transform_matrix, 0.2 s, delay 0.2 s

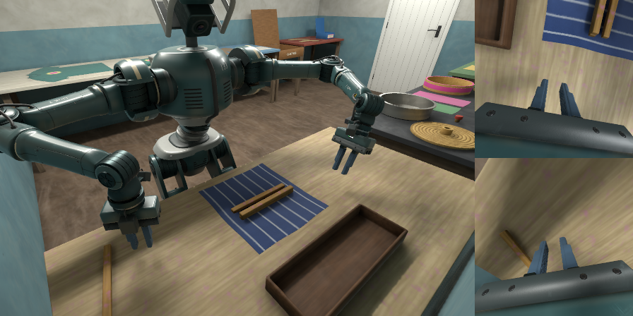R 373 -359 45, 0 2 -100, 48 88 1, 23. L 497 242 74, -1 -34 -94, -100 2 0, 23. Base. Camera 832 -419 525, -68 51 -52, 60 80 -1
right matrix: -0.877 0.481 0.001 0.373 0.481 0.877 0.015 -0.359 0.006 0.014 -1.000 0.045; gripper: 0.023
left matrix: -0.017 -1.000 -0.010 0.497 -0.941 0.019 -0.339 0.242 0.339 0.004 -0.941 0.074; gripper: 0.023
base: 0.000 0.000 0.000

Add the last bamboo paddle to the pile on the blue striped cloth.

right matrix: -0.971 0.240 0.005 0.361 0.240 0.971 0.003 -0.443 -0.004 0.004 -1.000 0.042
left matrix: -0.017 -1.000 -0.010 0.497 -0.941 0.019 -0.338 0.242 0.339 0.003 -0.941 0.074
